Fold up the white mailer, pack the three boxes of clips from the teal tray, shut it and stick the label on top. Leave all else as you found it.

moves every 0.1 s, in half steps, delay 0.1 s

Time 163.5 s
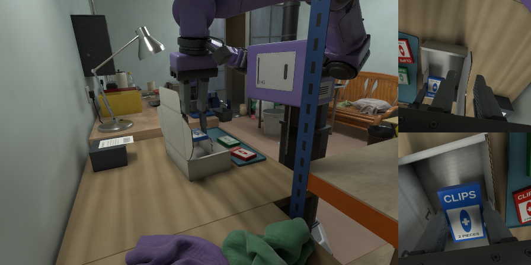C520 R493564416505599491592499539053e502487501 L495531373491598519410500457030e579466389

hold
hold
hold
R500500500
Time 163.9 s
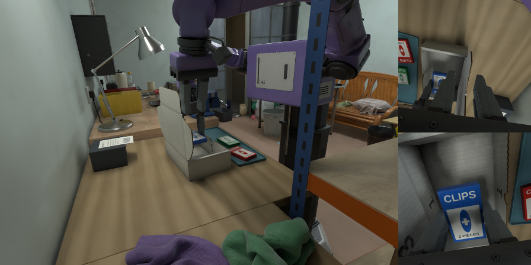C520 R492565413504599491591500542053e503488498 L495531373491598519410500457030e579466389

R500504500
R500526500e494518498
R502550500
R502578500
R500590500 L500500500
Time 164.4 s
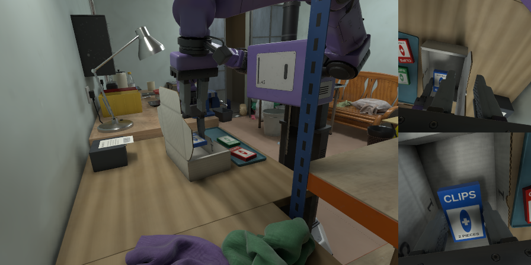C520 R492570413504599491591500542053e502492497 L495531373491598519410500457030e579466389

R500584500 L500500500
R500564502
R500536502
R500516502500500500513
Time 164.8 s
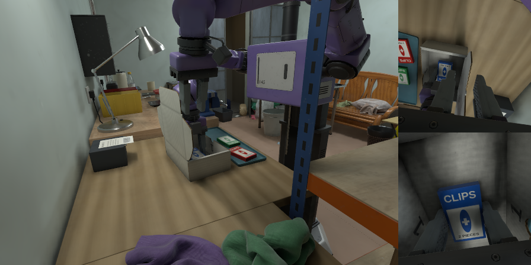C520 R492584413504599491591500542053e502498495 L495531373491598519410500457030e578466389

hold
hold
hold
R500496500
R500476500
